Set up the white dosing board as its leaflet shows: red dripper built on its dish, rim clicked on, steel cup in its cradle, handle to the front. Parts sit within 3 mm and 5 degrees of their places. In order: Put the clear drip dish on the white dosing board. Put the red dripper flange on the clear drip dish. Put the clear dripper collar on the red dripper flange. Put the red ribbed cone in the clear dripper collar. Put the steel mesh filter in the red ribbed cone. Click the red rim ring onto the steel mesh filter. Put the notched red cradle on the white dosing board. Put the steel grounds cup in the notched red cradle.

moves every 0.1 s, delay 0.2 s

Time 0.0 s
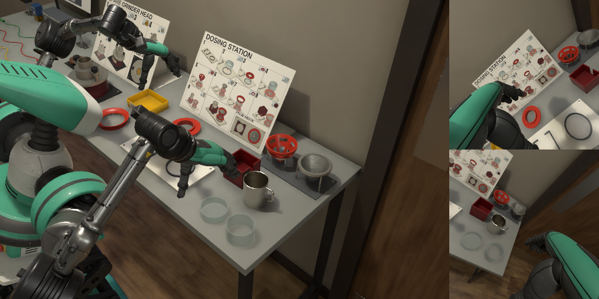C540 R488663417501600500578500563096t515488623i521606624m504606625r487607622l472604602e425666354 L454660517500600500423500437096t515512623i521394624m504394625r487393622l472396602e373645551

hold
L500501500
R500501500e499497498 Le499497501
Re498494495 L500501501e497493502
Re496490493 Le495488502
R499501500e495488492 Le494486502
Re495486491 Le494484502
Re494484491 Le494483502
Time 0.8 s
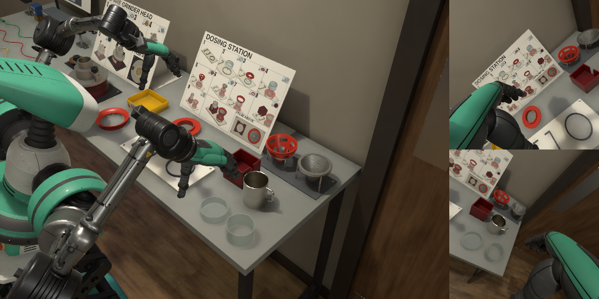C540 R489663417501600500578500563096t515488623i521606624m504606625r487607622l472604602e424664352 L455660518500600500423500437096t515512623i521394624m504394625r487393622l472396602e372642551

Re493482491 Le494483501
Re493482492 L500501500e494483501
R499500500e494484493 L500500500e495484500
R499499500e495486494 L500499500e496486500
Re495488495 Le497489500
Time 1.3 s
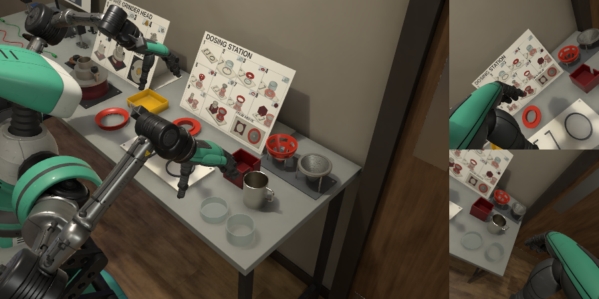C540 R488663417500600500578500563096t515488623i521606624m504606625r487607622l472604602e421656348 L454660517500600500422500437096t515512623i521394624m504394625r487393622l472396602e369634552

R500499500 L500499500
Re498495498 L500499500e498495500
hold
hold
hold
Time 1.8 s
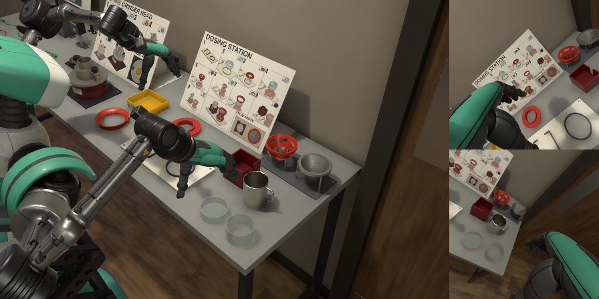C540 R488664417500600500578500563096t515488623i521606624m504606625r487607622l472604602e419651345 L454661517500600500422500437096t515512623i521394624m504394625r487393622l472396602e367629552

hold
hold
B502498500
B509492500
B518483500
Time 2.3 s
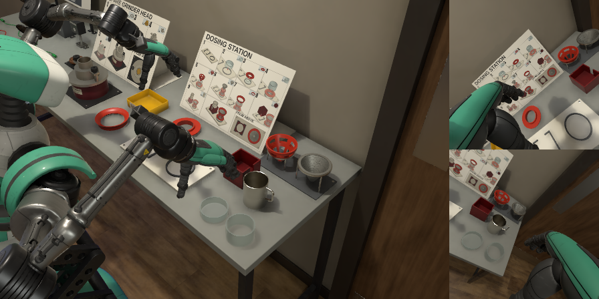C540 R488663417500600500578500563096t515488623i521606624m504606625r487607622l472604602e419650345 L454660517500600500422500437096t515512623i521394624m504394625r487393622l472396602e367628552

B526475500
B532469500
B536466500
B536466500
B533469500
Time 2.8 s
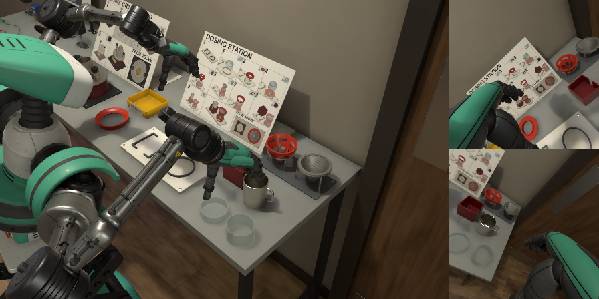C540 R505663416501600500578500563096t515488623i521606624m504606625r487607622l472604602e432650344 L471660516500600500422500437096t515512623i521394624m504394625r487393622l472396602e381628551

B528474500
B521480500
B512489500
hold
R495497500
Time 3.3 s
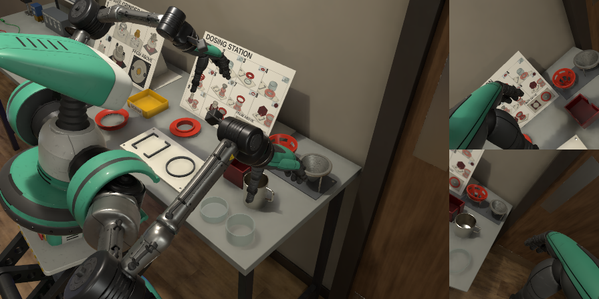C540 R525664414500600500578500563096t515488623i521606624m504606625r487607622l472604602e454650342 L491660514500600500422500437096t515512623i521394624m504394625r487393622l472396602e402628549

hold
L500500500
hold
hold
hold
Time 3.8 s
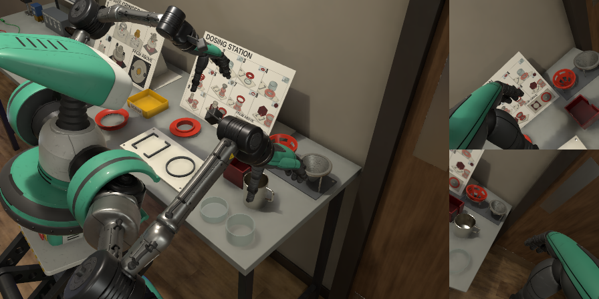C540 R525663414500600500578500563096t515488623i521606624m504606625r487607622l472604602e455650342 L491660514500600500422500437096t515512623i521394624m504394625r487393622l472396602e403628549

L498500499m500501500r500501500
L500506494t500496501i500502501r500502500l500501501
L501514487500501500500t500486503i500507502m500504500
L502524479500503500500t500494502i500504501m500503500
L501532473500504500500t500504499i500499500m500501500
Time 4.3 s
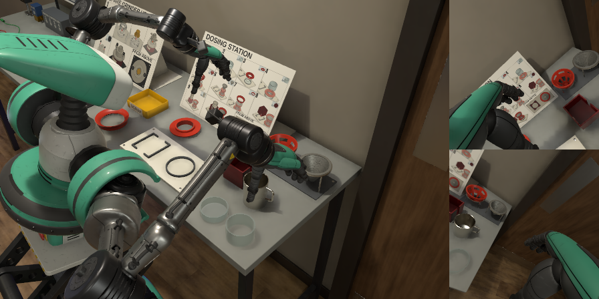C540 R525663414501600500578500563096t515488623i521606624m504606625r487607622l472604602e455650342 L491662513500600500422500437096t515510624i521396625m504395625r488395622l472396603e404628549

L501537468500504500500t500508498m500499500
L501539466500505500500e518505491
L502540464500506500500m500499500e519504489
L501539465500506500500
L501539465500505500500
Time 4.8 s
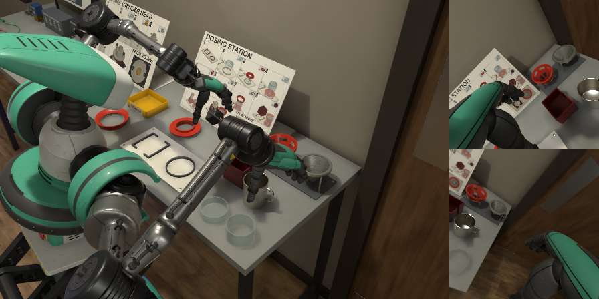C540 R525663414500600500578500563096t515488623i521606624m504606625r487607622l472604602e455650342 L492680497500600500418500443096t515510624i521396625m504396625r488395622l472397603e411631546

L501540465499505500500
R500500500 L501540465499506500500
L501539465500506500500e523509480
L501540466500505500500
L502540467500505499500e526522480
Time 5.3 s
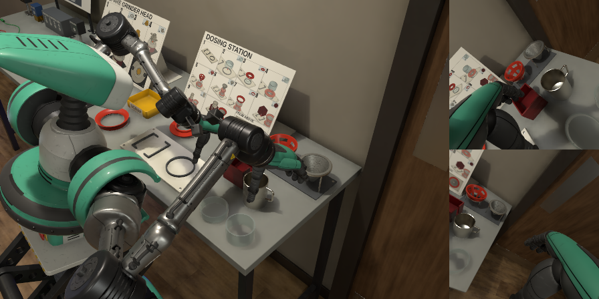C540 R525663414500600500578500563096t515488623i521606624m504606625r487607622l472604602e455650342 L492701479500600500412500452096t515511623i521396625m504396625r488395622l472397603e423636539

L502539470499504499500e528539488
L501537474499504500500e525549492
L500530483e517543496
L500522491e510533498
L500511496e504517500
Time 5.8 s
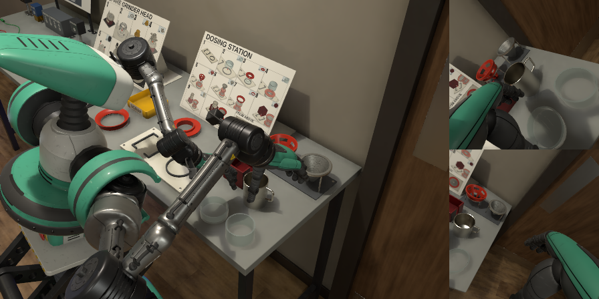C540 R525663414500600500578500563096t515488623i521606624m504606625r487607622l472604602e455650342 L493721463499600500409499459096t515511623i521396625m504396625r488395622l472397603e437651531

Le501506500
hold
L499500501
L499501500
L499506499e502511500
